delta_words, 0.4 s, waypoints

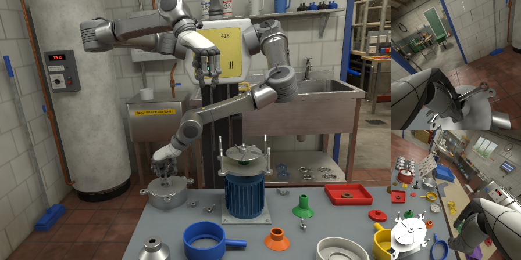R 25 140 804, 0 100 0, 64 0 -77, 14, tips 15 29 134, 17 71 135, 6 47 80, -11 43 72. L -146 500 960, -1 98 18, 100 0 6, 0, tips 18 -39 122, 19 -62 124, 7 -48 73, -11 -44 65. Base. Camera 602, -2 32 95, 100 7 0

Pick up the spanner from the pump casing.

R right 0 close 11t501508498i501491498m501500497r500500497 L right 4 up 23 near 1 close 1t500495499i501504498m500500498r500499498 B500500500
